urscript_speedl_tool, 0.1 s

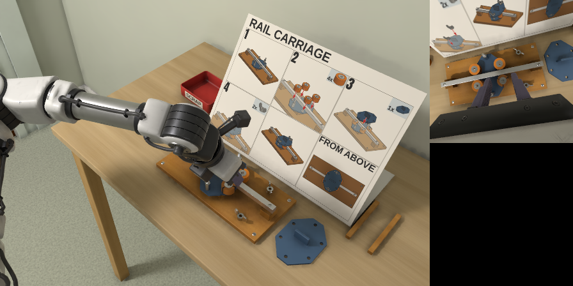R 26 661 563, 32 89 33, 72 0 -69, 42. Base. Camera 748, 0 71 70, 100 0 0

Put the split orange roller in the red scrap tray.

speedl(in_tool([-0.027, -0.002, 0.053, -0.06, -0.06, -0.03]), a=5)
rq_move(157)
set_base([0.000, 0.000, 0.00])
